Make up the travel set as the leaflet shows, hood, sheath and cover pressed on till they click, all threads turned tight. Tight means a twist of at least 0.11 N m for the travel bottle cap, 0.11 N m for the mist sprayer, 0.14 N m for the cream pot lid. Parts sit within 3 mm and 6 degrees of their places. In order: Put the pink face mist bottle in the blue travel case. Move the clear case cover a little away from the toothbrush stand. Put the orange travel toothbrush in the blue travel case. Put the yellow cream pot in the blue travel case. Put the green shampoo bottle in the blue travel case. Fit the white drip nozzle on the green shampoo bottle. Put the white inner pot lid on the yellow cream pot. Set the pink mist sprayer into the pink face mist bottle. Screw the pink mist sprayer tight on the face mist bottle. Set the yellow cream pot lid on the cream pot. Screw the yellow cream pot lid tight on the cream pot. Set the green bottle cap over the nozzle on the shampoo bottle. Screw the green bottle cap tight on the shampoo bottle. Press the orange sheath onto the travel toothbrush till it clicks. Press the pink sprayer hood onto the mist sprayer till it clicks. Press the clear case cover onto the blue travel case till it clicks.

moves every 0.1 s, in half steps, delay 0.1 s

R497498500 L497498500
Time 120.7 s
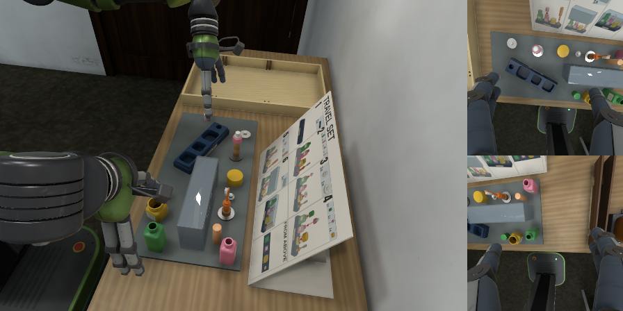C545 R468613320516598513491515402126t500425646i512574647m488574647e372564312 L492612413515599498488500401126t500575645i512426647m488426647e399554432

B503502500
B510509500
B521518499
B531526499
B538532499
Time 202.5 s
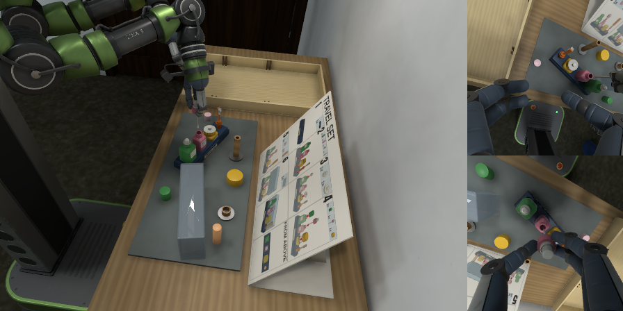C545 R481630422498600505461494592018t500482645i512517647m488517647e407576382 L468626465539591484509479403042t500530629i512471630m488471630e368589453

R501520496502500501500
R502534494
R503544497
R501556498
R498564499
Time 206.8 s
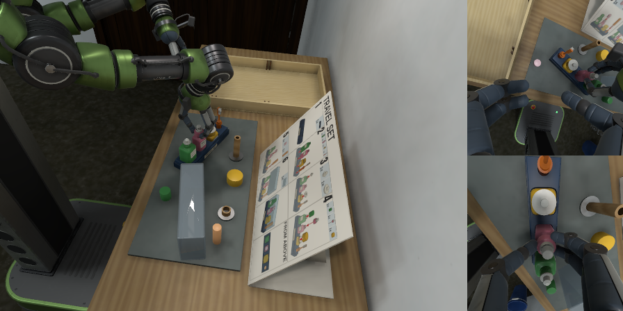C545 R481652423506600496585493448018t500482645i512516646m488517646e420570378 L468626465539591484509478403042t500530629i512471630m488471630e368589453

R500502500503640500500
R500502500503640500500
R501502498503640500500
R501500498503640500500
R501500498501640498500
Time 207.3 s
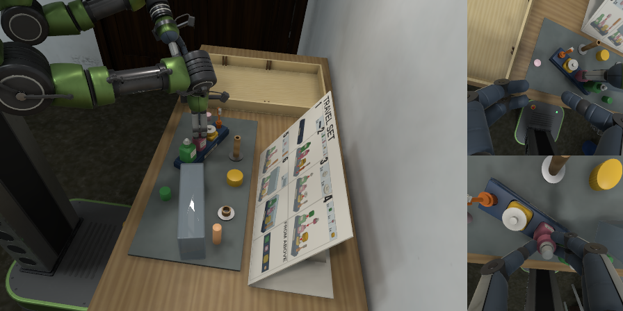C545 R481652423500600492506492400018t500482645i512516646m488517646e408579371 L468626465539591484509479403042t500530629i512471630m488471630e368589453

R501502498503640497500
R501500498503634497500
R503500500504596495500
R503500500503554497500
hold
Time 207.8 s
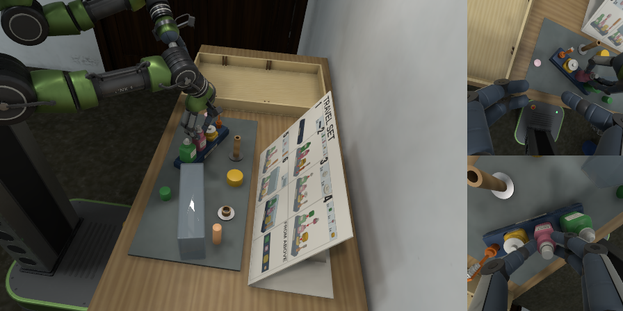C545 R482652422495600496429493430018t500482645i512516646m488517646e399584369 L468626465539591484509479403042t500530629i512471630m488471630e368589453

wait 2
R498500499
hold
Rt500506498i500495498m500494498
Rt500501500i500499500m500499500
R498498499500498500500t500499500i500501500m500501500
R498496499t500497500i500503500m500503500
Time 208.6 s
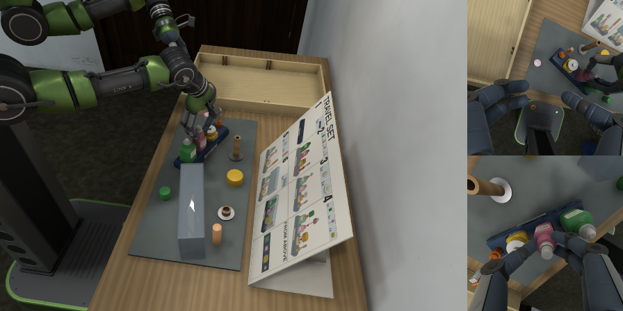C545 R482652422495600496425494434020t500481645i512517647m488518647e398584369 L468626465539591484509479403042t500530629i512471630m488471630e368589453

R498494499500486500500t500496500i500504500m500504500
R498490499500468497500
R497490500500438497500i500503500
R494492501500406500500
R496496502500382500500t500499500
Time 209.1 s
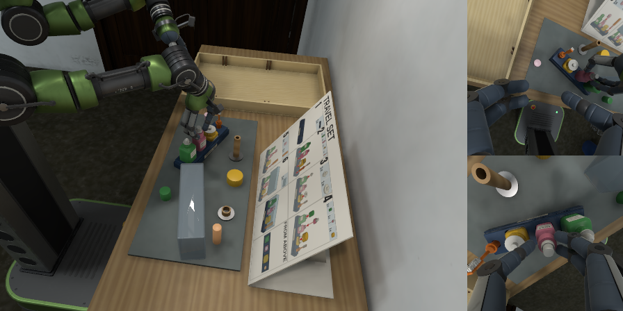C545 R482651422497600494441494420028t500477646i512522647m488522647e398584368 L468626465539591484509479403042t500530629i512471630m488471630e368589453

R497496503500370500500
R497496503503364500500
R496498502503362500500
R494498501503362500500
R494498501503362500500
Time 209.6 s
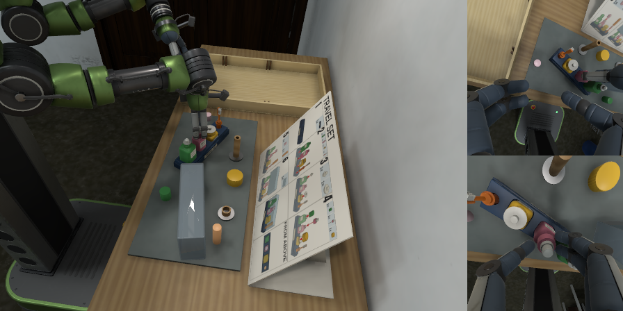C545 R481651423502600493527493404029t500476646i512522647m488522647e407580371 L468626465539591484509479403042t500530629i512471630m488471630e368589453

R494496501502362501500
R493496499502362501500
R494496498499362502500
R494498498499362502500
R495496496499362502500
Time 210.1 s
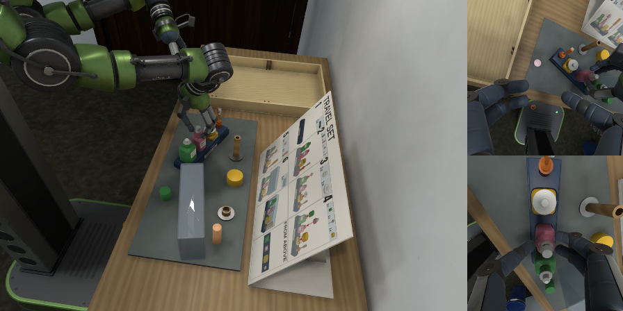C545 R481651423507600498594492467029t500476646i512522647m488522647e419571378 L468626465539591484509479403042t500530629i512471630m488471630e368589453

R494496495499362502500
R495496493499364502500
R494498495499364502500
R497498495499362502500
R498498496500362500500
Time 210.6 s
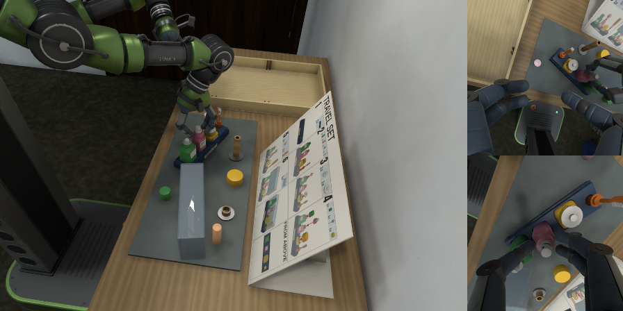C545 R481651422506600504581493558029t500476646i512522647m488522647e423564385 L468626465539591484509479403042t500530629i512471630m488471630e368589453

R499498494498362499500
R498498493498362499500
R499498494498362499500
R499498494498362499500
R501498496498362499500
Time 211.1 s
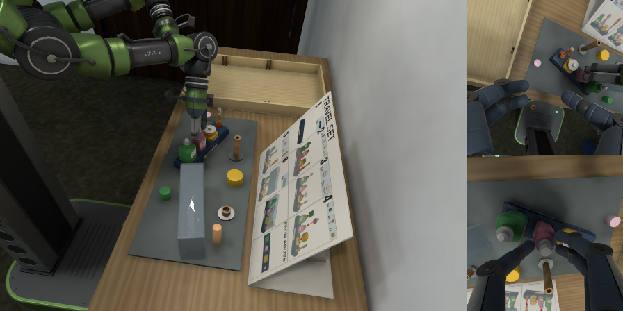C545 R481651422500600508499492600029t500476646i512522647m488522647e415570385 L468626465539591484509478403042t500530629i512471630m488471630e368589453

R501498496497362497500
R501498498497362497500
R501498498498362499500
R500498500500362497500
R501498498500362497500
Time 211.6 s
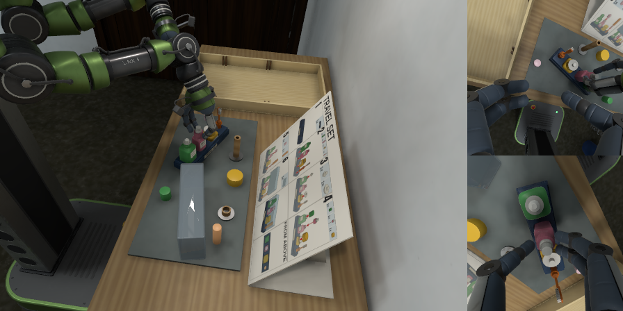C545 R481651422494600504417492556029t500476646i512522647m488522647e404579378 L468626465539591484509478403042t500530629i512471630m488471630e368589453

R500502500500362497500
R502504501500362497500
R502504501501386496500
R503502500501428496500
R504500498503466497500
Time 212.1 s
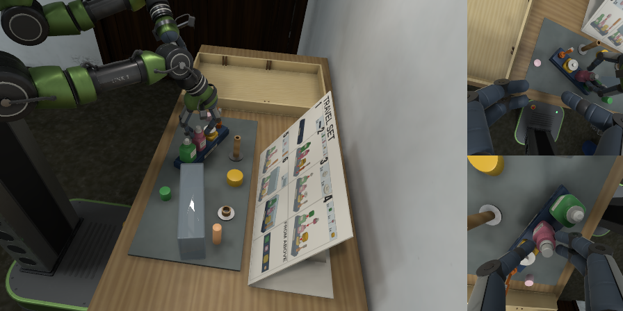C545 R482652422494600498405493470029t500476646i512522647m488522647e397584371 L468626465539591484509479403042t500530629i512471630m488471630e368589453

hold
R497500497
hold
Rt500504500i500496500m500495500
Rt500505500i500495500
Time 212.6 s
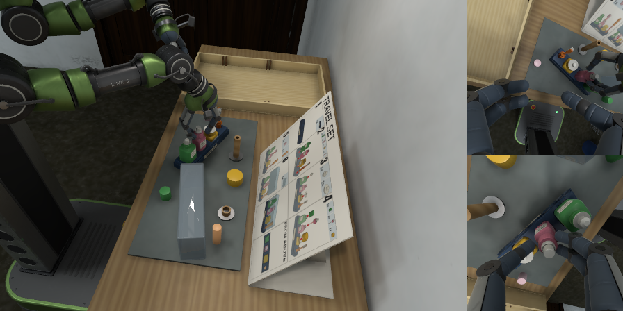C545 R482652422495600498408494461029t500476646i512522647m488522647e397584370 L468626465539591484509479403042t500530629i512471630m488471630e368589453

Rt500505500i500495500m500495500
R496498499500502500500t500505500i500495500m500494500
R496498499500506500500t500503499i500498499m500498499
R497500497500522500500t500507497i500495498m500494498
R498500496500544500500t500512495i500492497m500491496
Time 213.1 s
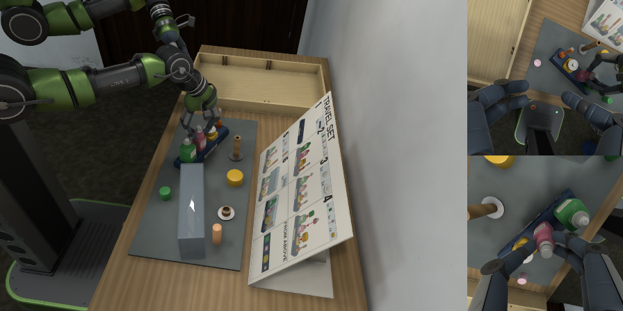C545 R482652422494600498407494463021t500480646i512518647m488518647e397584369 L468626465539591484509479403042t500530629i512471630m488471630e368589453

R498498496500578500500t500513495i500490497m500490496
R497498497500606500500m500489496
R497498497500626500500
R497498497498636499500
R497498497498640499500
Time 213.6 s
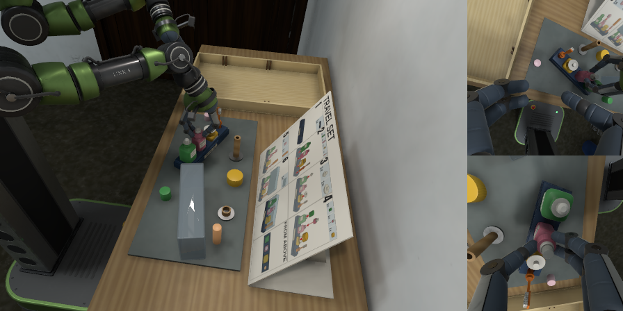C545 R481652422493600502403493523018t500482645i512517646m488517647e399583373 L468626465539591484509479403042t500530629i512471630m488471630e368589453

R497498497498642499500
R497498497498640499500
R495496496498640499500
R494496498500640500500
R494496498500640500500
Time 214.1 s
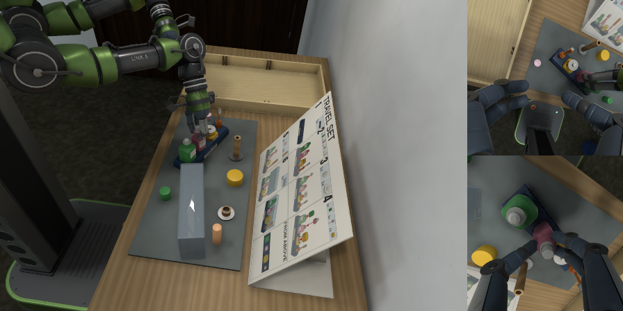C545 R481652422498600507465493593018t500482645i512517646m488517647e408576382 L468626465539591484509479403042t500530629i512471630m488471630e368589453

R496498499499640502500
R496498499499640502500
R496496499499640502500
R496496502499640502500
R496496502502640501500
